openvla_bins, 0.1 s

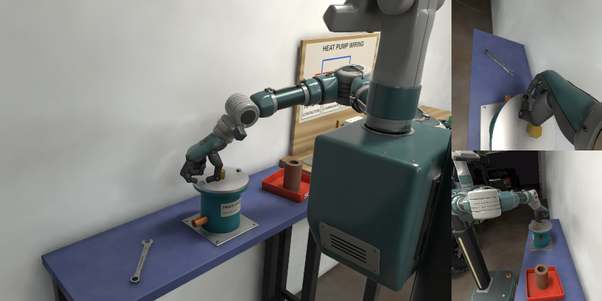R -63 88 1046, -1 93 37, -100 3 -9, 10, tips 18 29 106, 17 65 108, 6 43 72, -10 41 63, -22 40 57. Camera 1407, 2 -93 -38

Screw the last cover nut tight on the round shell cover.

128 128 128 129 102 118 26 128 128 128 128 128 128 128 128 128 128 128 128 128 128 128
